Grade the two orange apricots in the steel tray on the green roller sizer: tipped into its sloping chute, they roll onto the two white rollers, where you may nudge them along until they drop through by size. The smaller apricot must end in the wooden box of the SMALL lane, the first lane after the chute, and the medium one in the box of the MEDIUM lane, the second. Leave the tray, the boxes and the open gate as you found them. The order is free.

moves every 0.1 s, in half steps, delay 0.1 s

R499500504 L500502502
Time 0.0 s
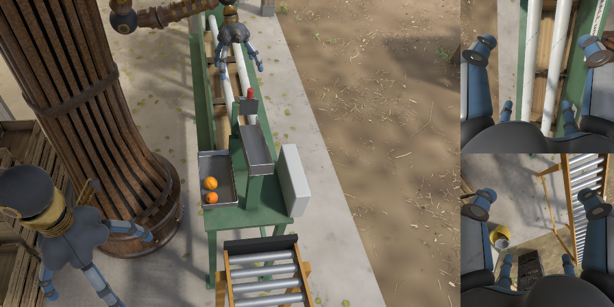C551 R435683323517599497553488416195t500390679i609500679m500609679r391500679e323622357 L515727554518594471443485419195t500610679i610500679m500390679r390500679e402686567

L493494495
L482480485
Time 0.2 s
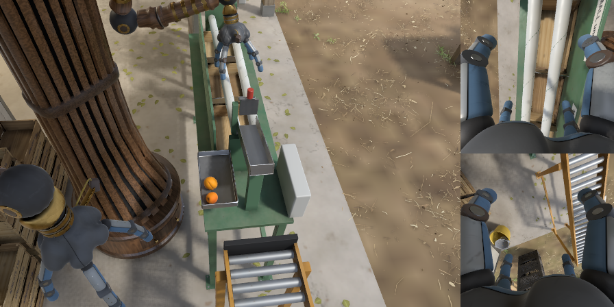C551 R435683323517599497553488416195t500390679i609500679m500609679r391500679e323622357 L515727553518594471443485419195t500610679i610500679m500390679r390500679e402686567

L465468466498502502500
L444462446
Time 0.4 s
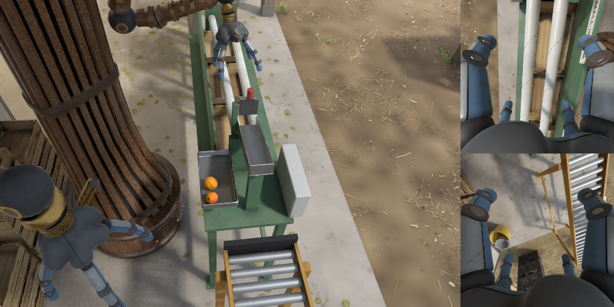C551 R435683323517599497553488416195t500390679i609500679m500609679r391500679e323622357 L513724551518594471443485419195t500610679i610500679m500390679r390500679e400686568

L441466441497502504500
L448476448
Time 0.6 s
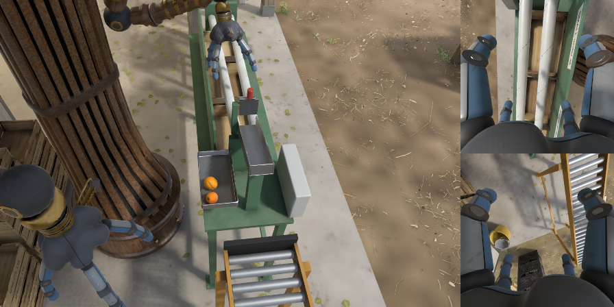C551 R435683323517599497553488416195t500390679i609500679m500609679r391500679e323622357 L506719544517594470443485420195t500610679i610500679m500390679r390500679e396685570

L467490466498502502500
L488498488
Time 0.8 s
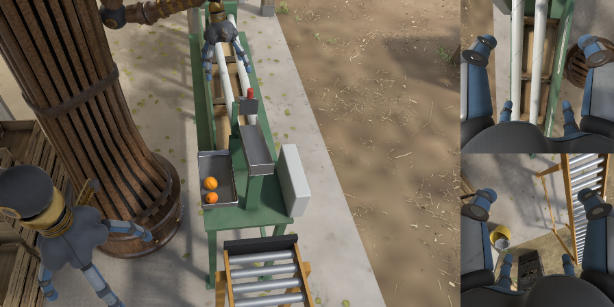C551 R434683323517599497553488416195t500390679i609500679m500609679r391500679e323622357 L501717538516594470442484420195t500610679i610500679m500390679r390500679e392684571

hold
hold
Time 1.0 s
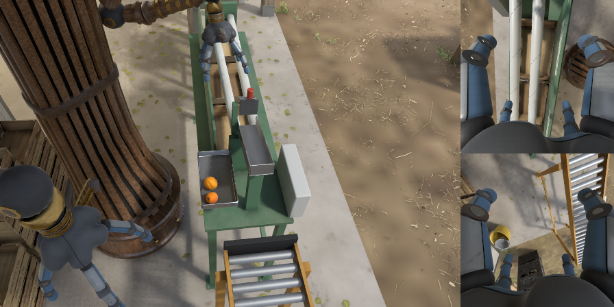C551 R435683323517599497553488416195t500390679i609500679m500609679r391500679e324622357 L500717537516594470442484420195t500610679i610500679m500390679r390500679e391683572

hold
hold
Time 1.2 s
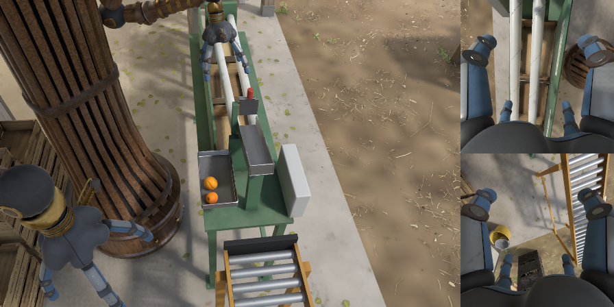C551 R435683323517599497553488416195t500390679i609500679m500609679r391500679e324622357 L500717537515594469442483420195t500610679i610500679m500390679r390500679e391683572

hold
L497504506
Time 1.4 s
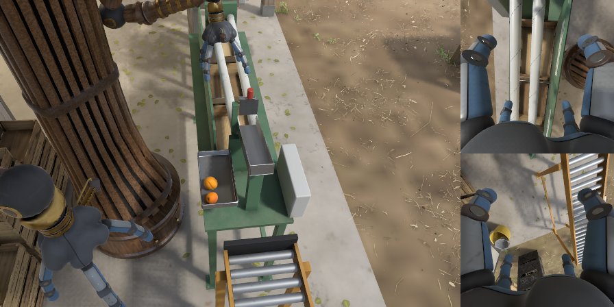C551 R435683323517599497553488416195t500390679i609500679m500609679r391500679e323622357 L500717537515594469442483420195t500610679i610500679m500390679r390500679e391683572

hold
hold
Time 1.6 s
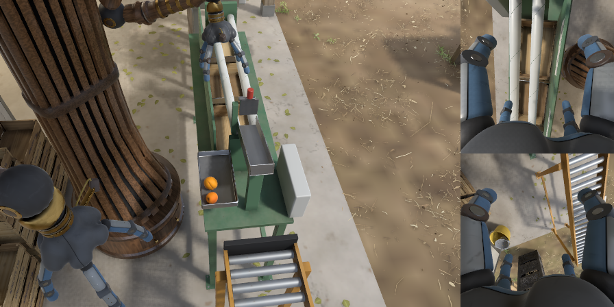C551 R434683323517599497553488416195t500390679i609500679m500609679r391500679e323622357 L500717538515594469442483420195t500610679i610500679m500390679r390500679e391683572

hold
Li503500499r497500499
Li513500495r487500495
Li523500489r477500489
